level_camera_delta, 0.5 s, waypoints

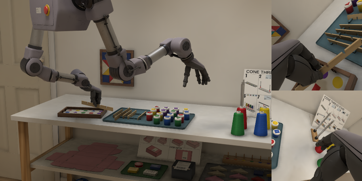R 285 347 1870, 0 100 0, 79 0 61, 96, tips 15 -12 123, 26 105 124, 5 106 125, -16 106 122, -40 102 103. L -236 538 2221, 7 99 8, -66 11 -75, 0, tips 15 -41 124, 21 -54 126, 5 -53 125, -11 -52 121, -28 -49 110. Base. Camera 610, 0 20 98, 100 0 0

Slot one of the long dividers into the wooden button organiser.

R500500500 L426502511499459501500t506464481i498523489m500508496r500506497l500499500 B500500500
